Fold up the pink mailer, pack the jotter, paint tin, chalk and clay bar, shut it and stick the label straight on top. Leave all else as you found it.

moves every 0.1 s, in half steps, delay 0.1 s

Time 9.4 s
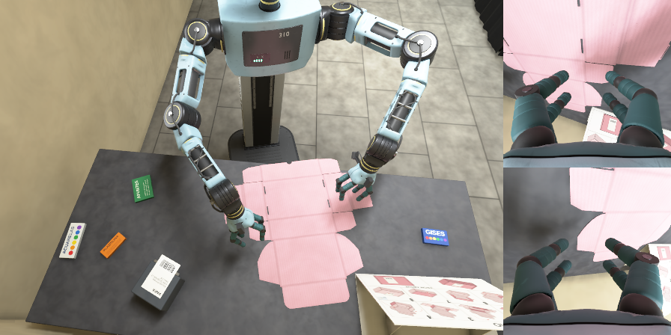C562 R494734313532590470594475523049t519467631i519533631m481533631r481467631e439684397 L579734349476593472596526506050t519533631i519467631m481467631r481533631e620650428

B499524479
B499538467
B499548458
B499554454
B499555452
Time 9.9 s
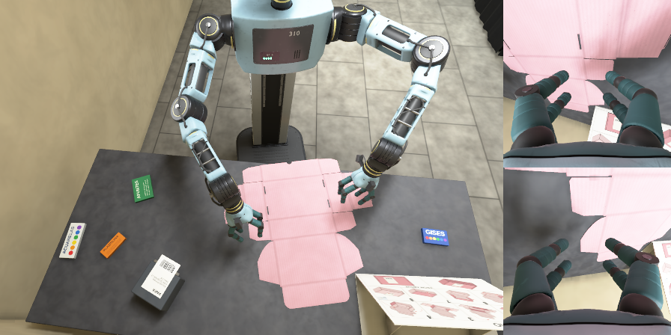C562 R492734317529590467596474514049t519467631i519533631m481533631r481467631e446684406 L581734346474593474596526497050t519533631i519467631m481467631r481533631e630650421

B499552454
B500545460
B500535470
B499522481
L495498503 B499508492
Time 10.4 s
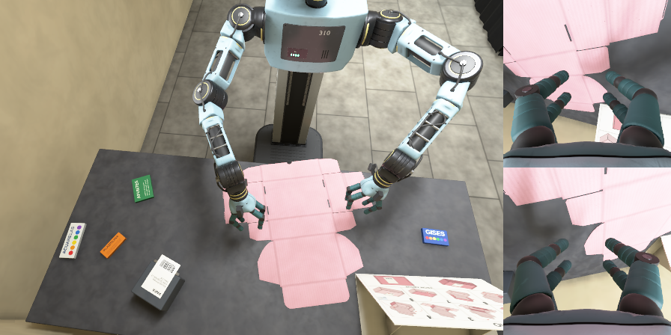C562 R493734325523590462597475499049t519467631i519533631m481533631r481467631e462684421 L586734338470593479595527482050t519533631i519467631m481467631r481533631e645650404

hold
hold
hold
hold
hold
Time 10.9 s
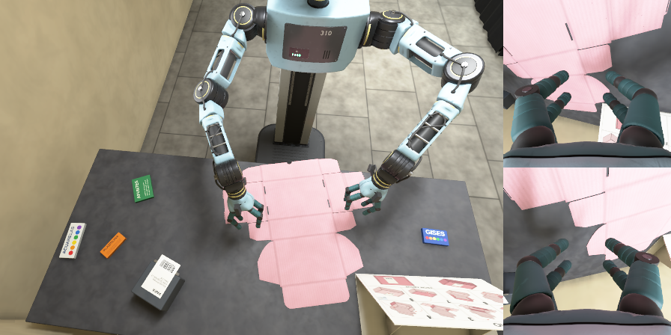C562 R492734325523590462597474498049t519467631i519533631m481533631r481467631e462684421 L584734338470593479595526481050t519533631i519467631m481467631r481533631e645650404

hold
hold
R499504503 L499504503
R502534499 L500534500
R505566497 L504566498
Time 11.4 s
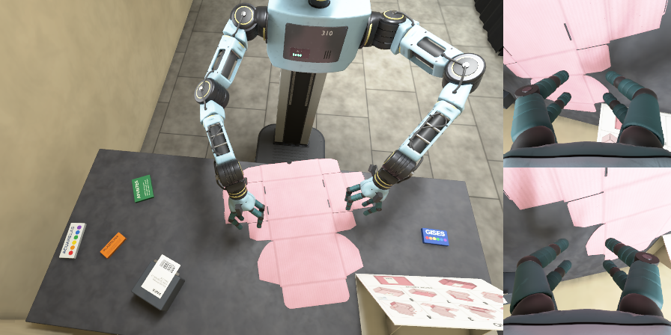C562 R492734325523590462597474498049t519467631i519533631m481533631r481467631e462684421 L585734338470593479595526481050t519533631i519467631m481467631r481533631e645650404

R505582496 L505582497
R503582496 L504580498
R502568499 L502566499498498501500e479536488
R501552502 L501552502
R500538504 L500538504
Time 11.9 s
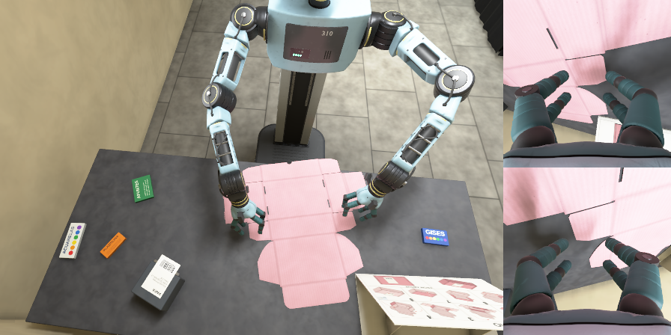C562 R493749324523590463597474498049t519467631i519533631m481533631r481467631e468688420 L585749337470593479595527481050t519533631i519467631m481467631r481533631e642658402

R500530504 L500530504
R500522504 L500524504
R501518506 L500518504
R499514507 L498512505
R498510510 L499510507
